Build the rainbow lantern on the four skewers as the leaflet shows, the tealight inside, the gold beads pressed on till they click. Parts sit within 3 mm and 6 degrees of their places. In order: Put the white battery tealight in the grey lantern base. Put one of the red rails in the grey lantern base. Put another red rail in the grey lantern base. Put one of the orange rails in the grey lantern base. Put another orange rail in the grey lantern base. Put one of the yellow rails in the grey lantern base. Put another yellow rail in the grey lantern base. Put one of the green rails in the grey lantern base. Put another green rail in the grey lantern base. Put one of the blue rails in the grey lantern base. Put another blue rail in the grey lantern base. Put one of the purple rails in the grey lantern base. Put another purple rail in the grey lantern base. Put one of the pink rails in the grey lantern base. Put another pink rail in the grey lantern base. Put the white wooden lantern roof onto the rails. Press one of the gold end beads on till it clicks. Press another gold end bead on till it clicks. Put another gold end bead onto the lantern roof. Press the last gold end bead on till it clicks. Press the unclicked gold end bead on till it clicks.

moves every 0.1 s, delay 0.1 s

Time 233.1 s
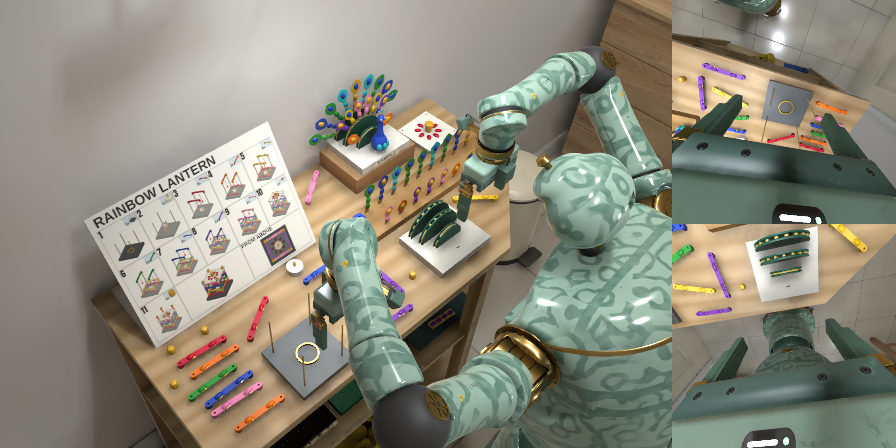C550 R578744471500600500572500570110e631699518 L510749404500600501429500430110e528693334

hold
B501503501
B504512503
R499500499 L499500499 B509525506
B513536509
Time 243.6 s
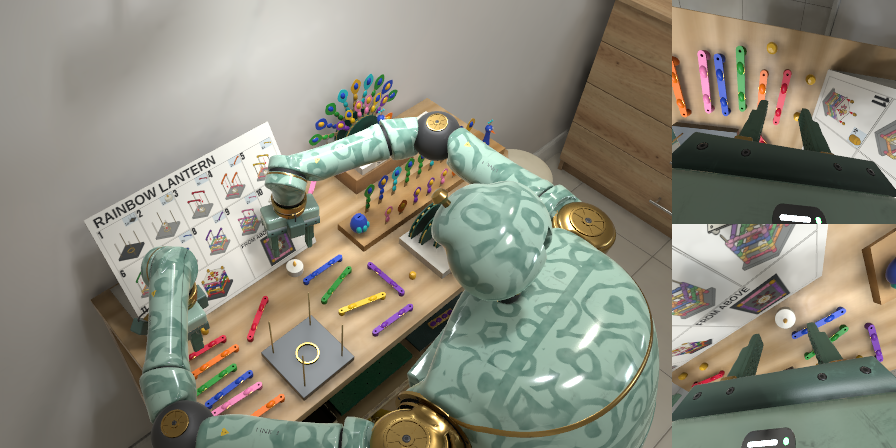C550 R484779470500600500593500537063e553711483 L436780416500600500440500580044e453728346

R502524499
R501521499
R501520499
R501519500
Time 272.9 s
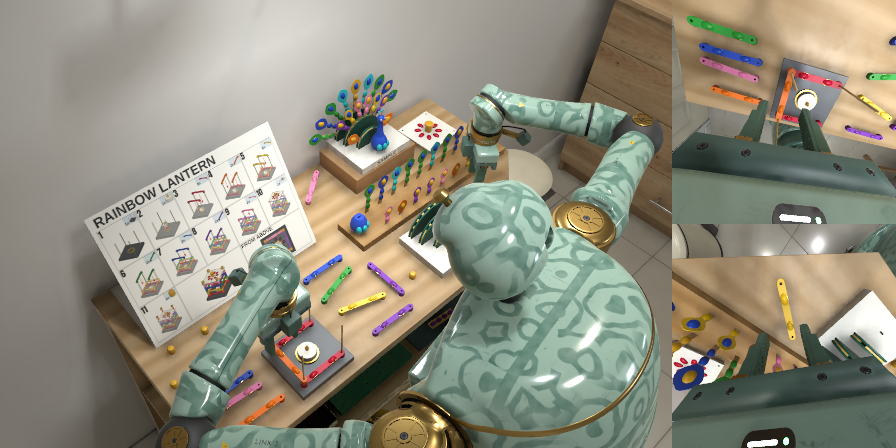C550 R588781522500600500505500400044e652718490 L480770407500600500570500571044e453732342

L495502490500483500500
L495503490500482500500
L495502489500482500500
L495503489500482500500
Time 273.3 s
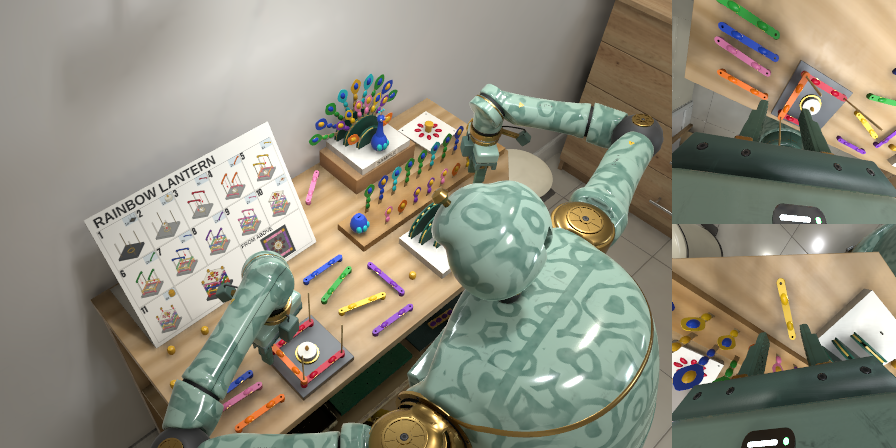C550 R588781522500600500505500400044e652719490 L478770403500600500551500586044e452730337

L495503489500482500500
L495503489500482500500
L496502489500482500500
L496502490500483500500
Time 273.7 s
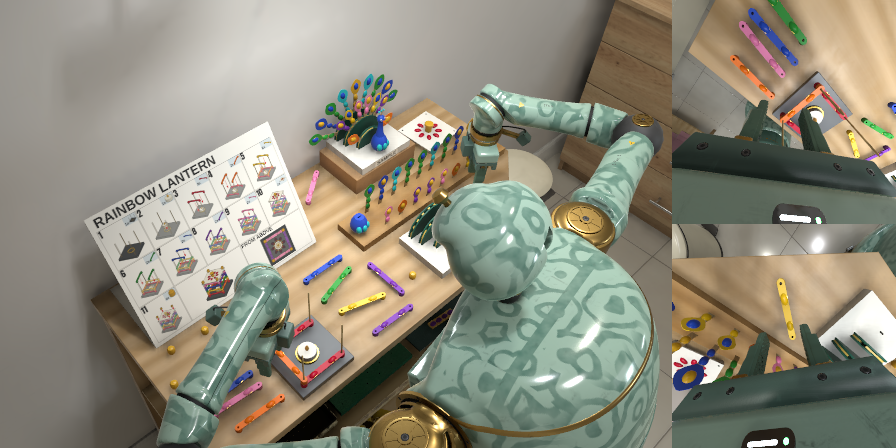C550 R588781522500600500505500400044e652719490 L476771398500600500525500597044e452729331

L495502490499483500500
L495503489499482500500
L495503489500482500500
L495503489500483500500
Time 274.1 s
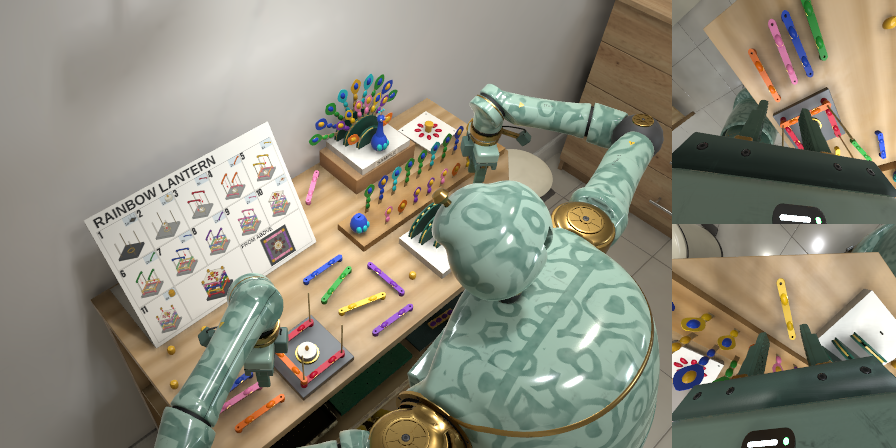C550 R588781522500600500505500400044e652719490 L474773394500600500497500600044e452727325

L495503489500483500500
L495502490500482500500
L495502490500482500500
L495502489500483500500
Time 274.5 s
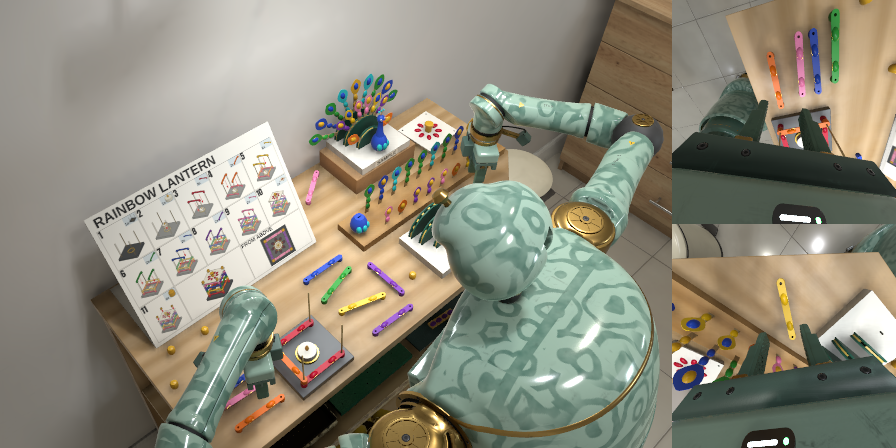C550 R588781522500600500505500400044e652719490 L471774389500600500470500595044e453726319

L496503489500483500500
L496503491500485500500
L496504493500487500500
L498508494500490500500
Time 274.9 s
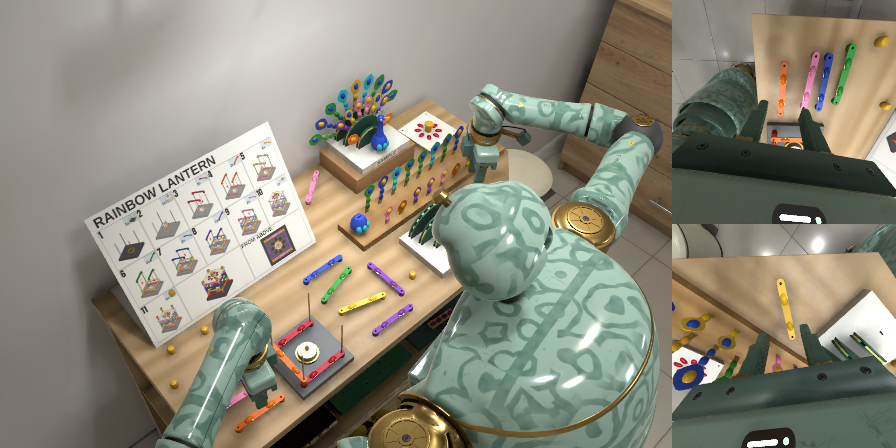C550 R588781522500600500505500400044e652719490 L469775385500600500447500585044e454725314

L499512495500494500500
L499510497500497500500
L500505499
L500502500
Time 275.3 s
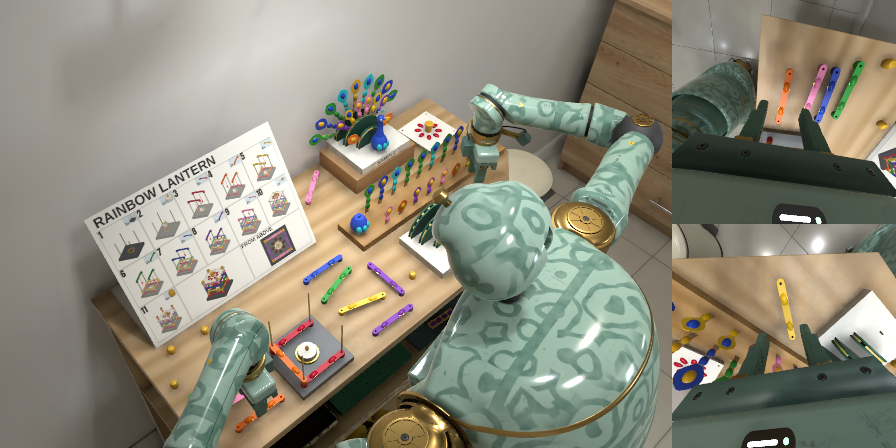C550 R588781522500600500505500400044e652719490 L468780383500600500438500579044e455727312

hold
hold
hold
L501518500500500500482
